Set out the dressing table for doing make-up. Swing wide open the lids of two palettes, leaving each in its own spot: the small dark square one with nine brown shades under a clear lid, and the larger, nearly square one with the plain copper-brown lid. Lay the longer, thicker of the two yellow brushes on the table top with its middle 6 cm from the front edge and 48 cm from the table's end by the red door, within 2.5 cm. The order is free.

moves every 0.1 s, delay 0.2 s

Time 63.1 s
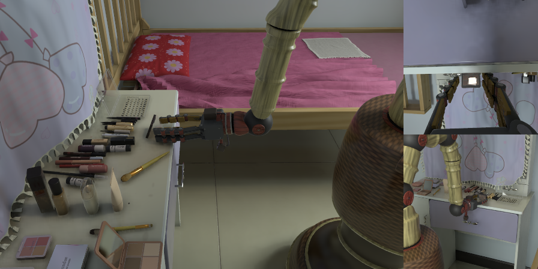C537 R475646453401514510490500400058e567534444

hold
R502497500
R502494500500500497504
R502491500499500494500
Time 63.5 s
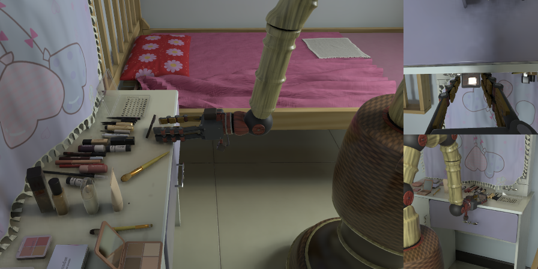C537 R475646453401514510490500400055e567534444

R503489499498500489500
R504490500498500485500
R504491500499500483500
R504493500499500483500
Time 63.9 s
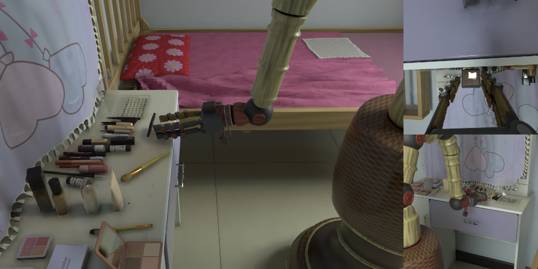C537 R476643453404526509490500400055e571526444

R503493500498500483500
R503493500498500482500
R503492500498500482500
R503492500498500483500
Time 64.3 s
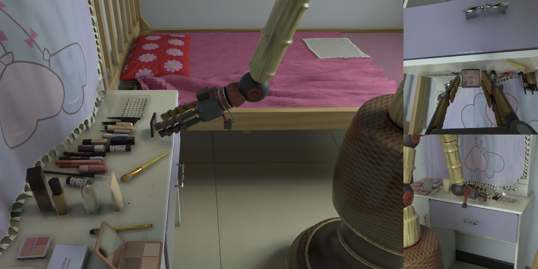C537 R477641453414550509490500400055e579512443

R503493500498500483500
R503493500498501484500
R503494500499501488500
R502495500499500492500
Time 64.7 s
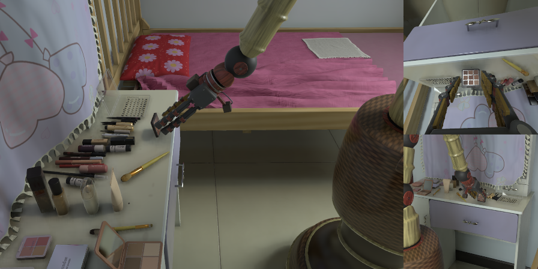C537 R478638453429570507491500400055e584502443

R502497500499500494500
R501496501500500495500
R502496500500500495500
R501495500499500495500
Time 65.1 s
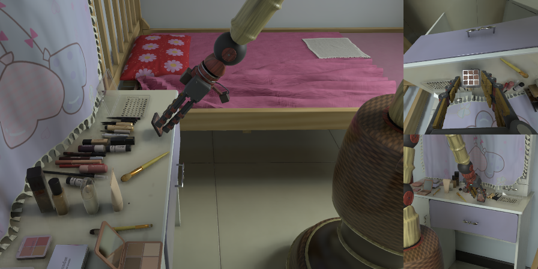C537 R478637453439579506490500401055e585499443

R500494501499500495500
R500495501500500496500
R502498500500500497500
R503501498499500497500
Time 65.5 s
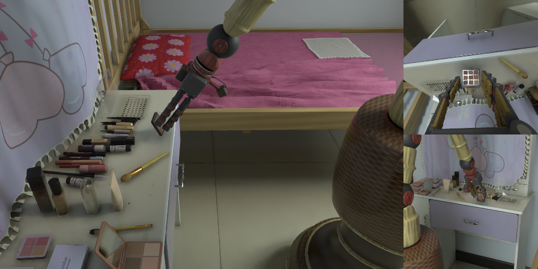C537 R478636453445583505491500400055e584498443

R503499497499500497500
R502497500500500497500
R502496503501500495500
R502497503501501494500
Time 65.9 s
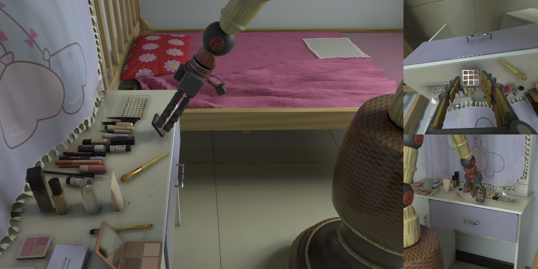C537 R478636452449586504491499400055e583497443

R501495501499501492500
R501495500498500487500
R501493500498500484500
R501493501499500483500
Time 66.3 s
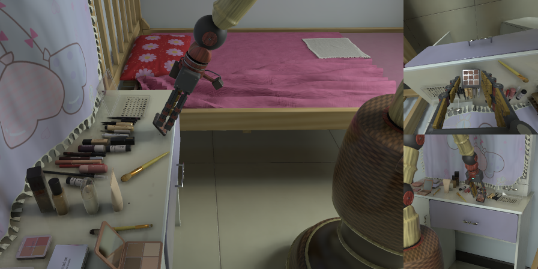C537 R479635453459591504490500401055e581497443

R498493501499499485500
R492495501499499488500
R488497501499499490500
R486499502499498490500
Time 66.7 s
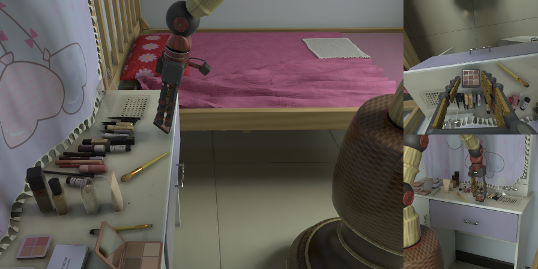C537 R477633453482598502491500400055e575500444

R485500502499498489500
R486501502499498489500
R486502501499498489500
R488504501499499489500
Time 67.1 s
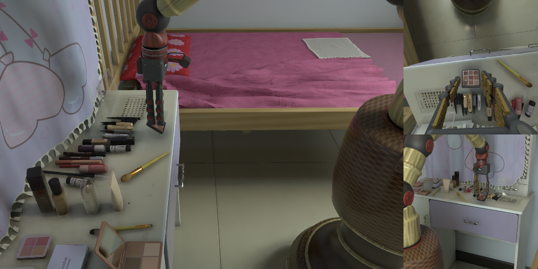C537 R471634454499600500494500400055e565510445

R489505501500499490500
R490506501500498490500
R492506501500498490500
R494508501500498490500
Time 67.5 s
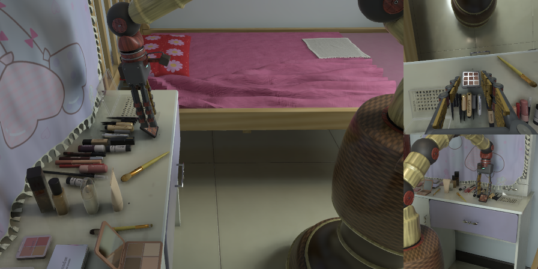C537 R465636454515599500496500400055e554526446

R495507501500499492500
R496507500500499493500
R499506500500499495500
R502507499
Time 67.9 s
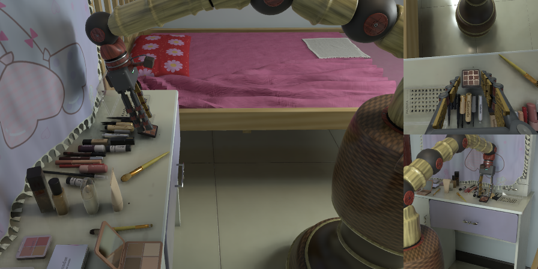C537 R461640455529596500499500400055e544546446

R503504499
R502502500
R502501500
hold
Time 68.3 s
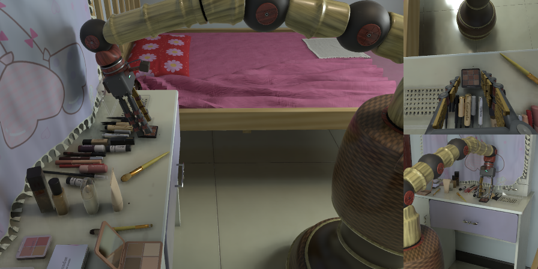C537 R461643454533594500500500400055e542555446

hold
R503498500500500500514
hold
hold
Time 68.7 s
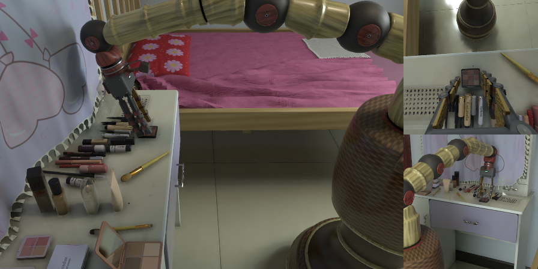C537 R460643454533595500500500400055e541556446

hold
hold
hold
hold
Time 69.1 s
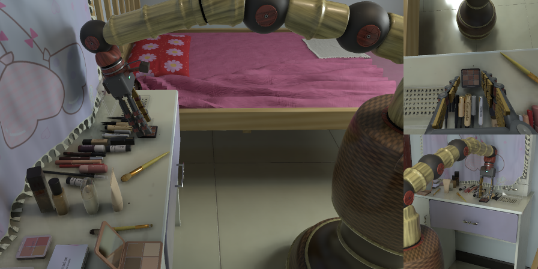C537 R460643455533595500500500400060e541556446

hold
hold
R503498500500501504500
R504496500500502510500
R506492500500503513500
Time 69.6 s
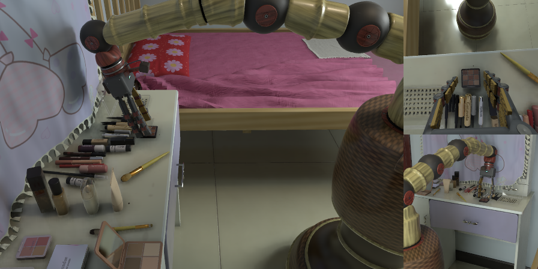C537 R460643455533594500500500400069e541556446

R506492500499504514500
R505495500499504516500
R505496500500505521500
R507494500500506524500
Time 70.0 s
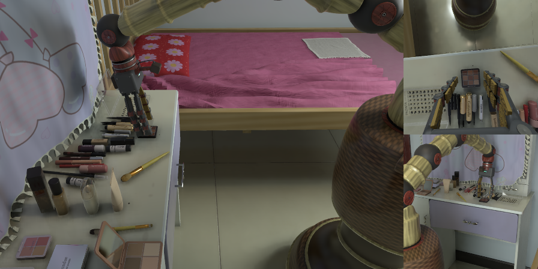C537 R462642454517599499495499400069e549535446

R508494500499507526500
R508496500499507527500
R507498499499507527500
R506498499499506525500
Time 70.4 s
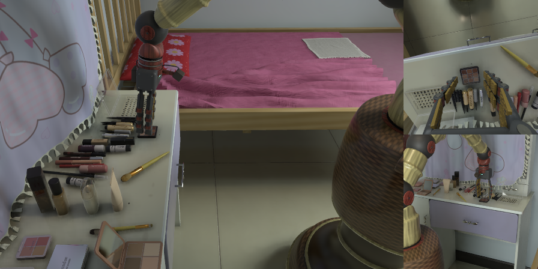C537 R464641455482598498487496401069e564513446

R505499500500504515500
hold
R500498500
hold
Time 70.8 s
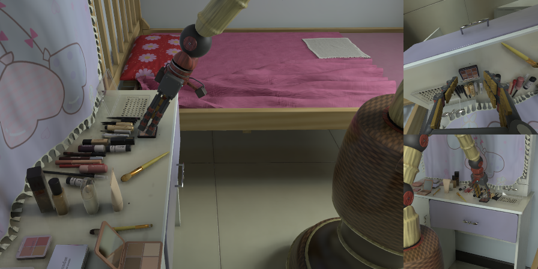C537 R467641455451587500480489403069e574505446

R501498500500500500477
hold
hold
hold
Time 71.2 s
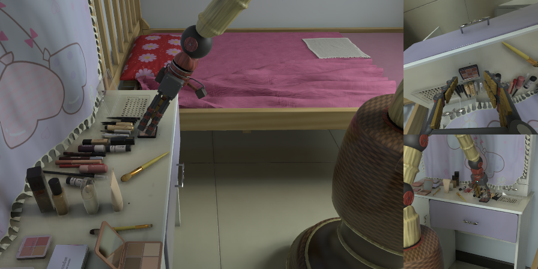C537 R466641455451587501480489403069e574505446

hold
hold
hold
hold
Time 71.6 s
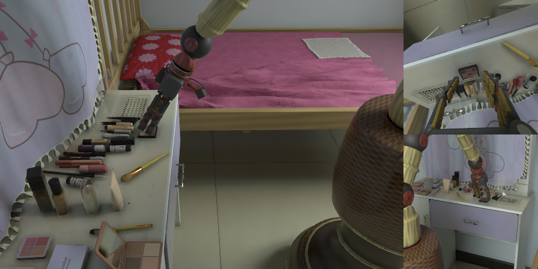C537 R466641455451587501480489403060e574505446

hold
hold
R501497500500500499500
R498495500499500493500
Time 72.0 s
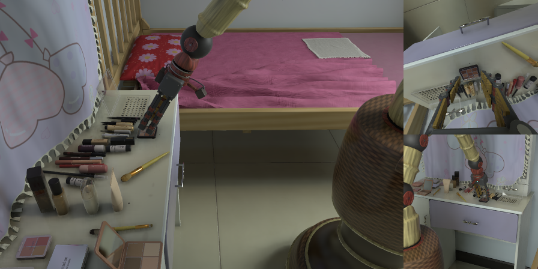C537 R466641455451587501480489403054e574505446

R496494500500500487500
R495494501500500483500
R495494502500500483500
R495494502500501484500
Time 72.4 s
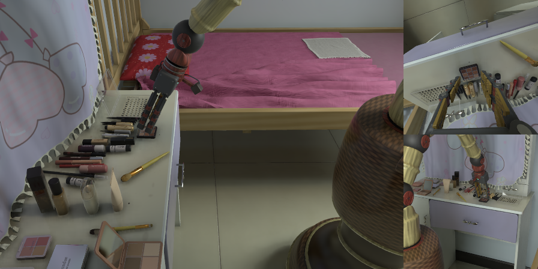C537 R465640454460592500479491403054e571506446

R495494501500501484500
R494495500500500484500
R493496500500500484500
R494497500500500484500
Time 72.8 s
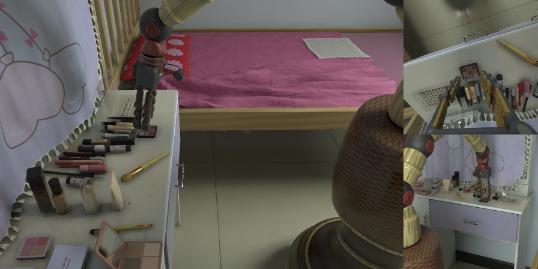C537 R462638455485599500477497403054e562514446

R494497500500500484500
R494498500500500484500
R495499500500500485500
R498499500500500491500
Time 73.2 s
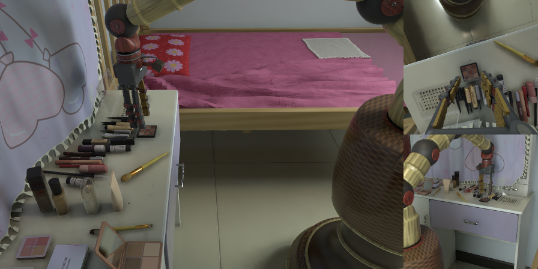C537 R459637455510600500477502403054e551531446

hold
hold
R503500499501500501515
hold
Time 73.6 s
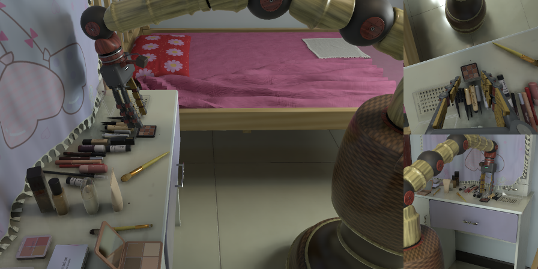C537 R456637455524597500478505403054e544548446

R502500499500500500500
hold
hold
R502497500
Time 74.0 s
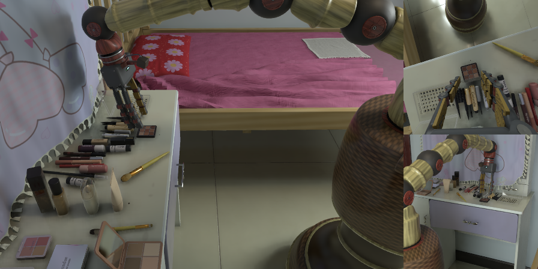C537 R457637455524597500478506403058e544548446

R502497500500500501500
R502497500500500506500
R503496500500500513500
R504494500500500517500
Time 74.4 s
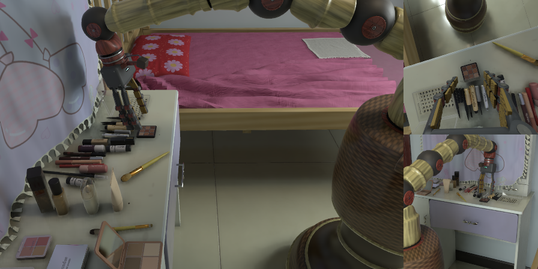C537 R456637455523597500478506403069e544547446

R505494500500500520500
R504496500500499523500
R503497499500499526500
R504498499500500527500
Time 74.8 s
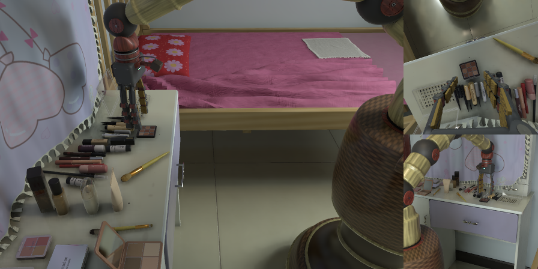C537 R457637455501600500477500403069e554525446

R504499499500500526500
R503500498500499525500
R503500500500500519500
R503499503
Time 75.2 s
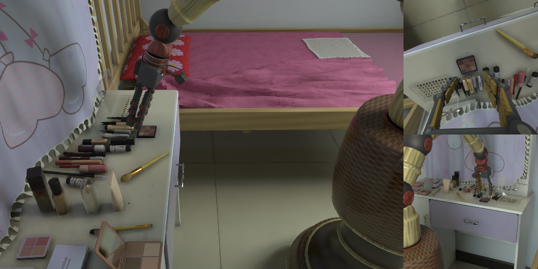C537 R458637454463593500479492403069e568508445

R501498502500500502500
hold
hold
R502498500500500500477
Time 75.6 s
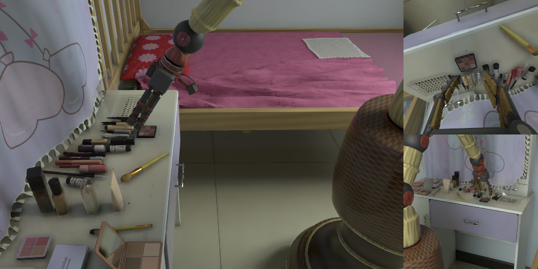C537 R459637455448585500480488403069e572506446

R502498500
hold
hold
hold
hold
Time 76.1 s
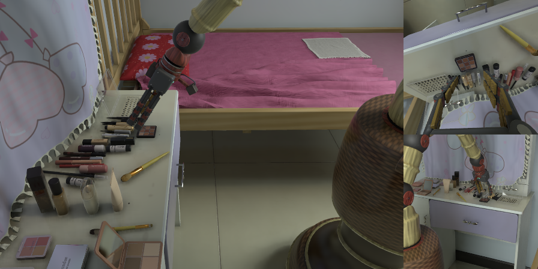C537 R459637455448585500480488403067e572506446

hold
hold
hold
R501498500500500500492
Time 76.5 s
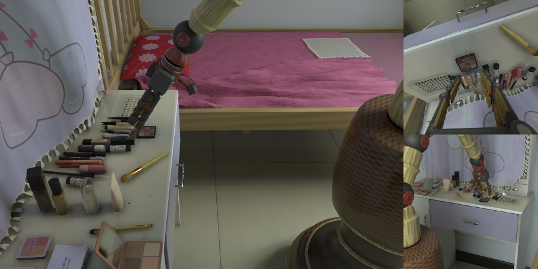C537 R459637455448585500480488403053e572506446

R499498499500499496500
R496498499500499489500
R493498501500500484500
R492499502500501482500
R493500502500501482500
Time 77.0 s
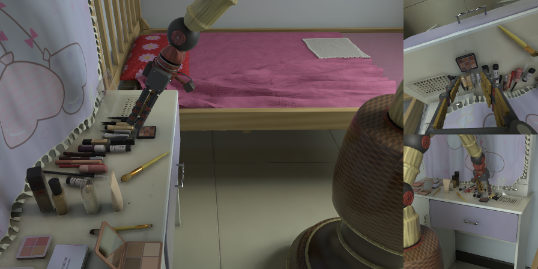C537 R458637454455589500480490402053e570507446

R494501501500501483500
R493502500500500483500
R493503500499500483500
R493504500499500483500
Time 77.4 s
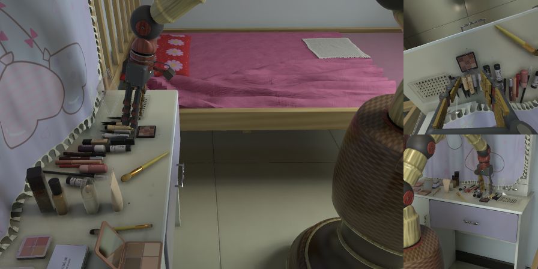C537 R454637455481598501477496403053e560517446

R493504500499500484500
R496504499499500487500
R500503499499500493500
hold
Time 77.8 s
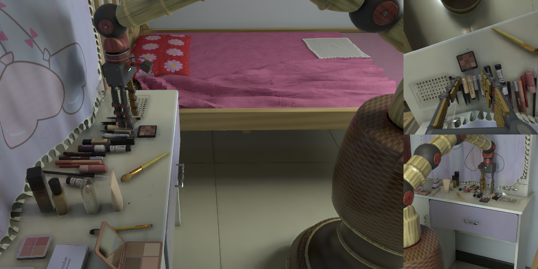C537 R450638455507600501477502403053e547539446

hold
hold
R502498500500500500500
hold
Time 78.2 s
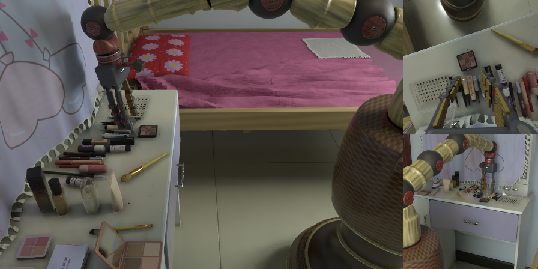C537 R450638455514599501477504403053e544548446

hold
hold
R502498499500500501517
hold
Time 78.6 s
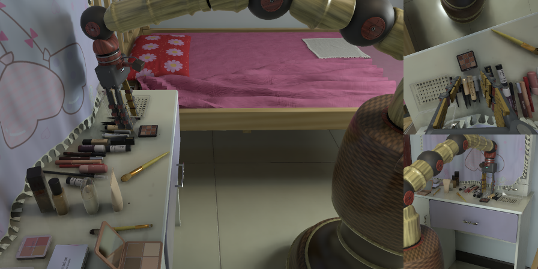C537 R449638455514599501477504403053e544548446

hold
hold
hold
hold
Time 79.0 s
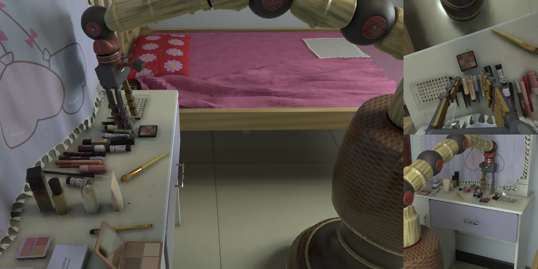C537 R449638455513599501477504403053e544547446

hold
hold
hold
R503494499
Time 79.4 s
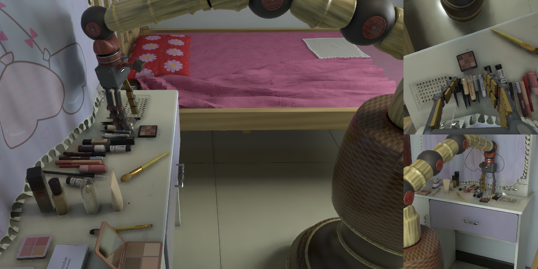C537 R449638455513599501477504403070e544547446

R502489499499499500500
R502478499
R503472500
R503478500
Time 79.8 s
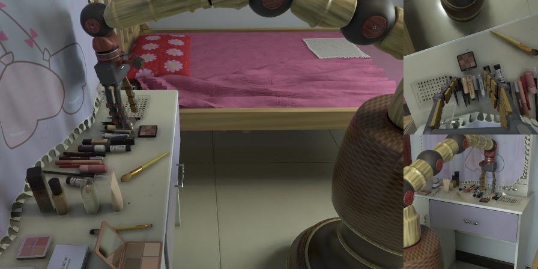C537 R449635455514599500477503403070e544547446

R503491500
hold
hold
hold
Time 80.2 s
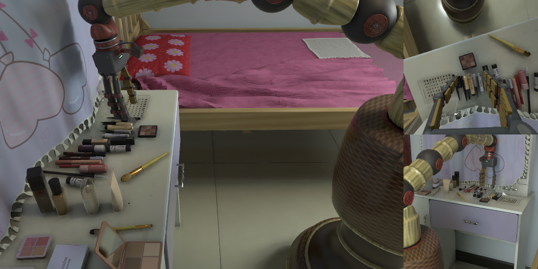C537 R449629455514599500478503403070e545544446

hold
hold
R504498499
hold
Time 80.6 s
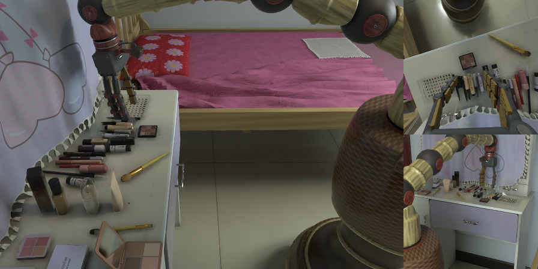C537 R449629455514599500477503403070e545544446

hold
hold
R504487500500500500530
R507477500
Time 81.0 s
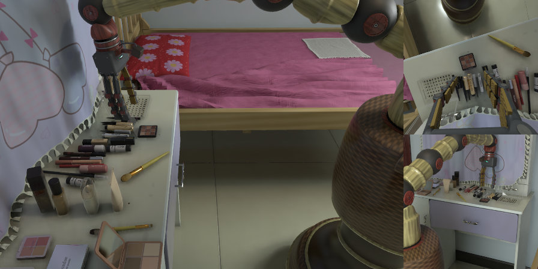C537 R450629455514599500477503403070e545544446

R519471498
R533475497
R544478495
R551483495
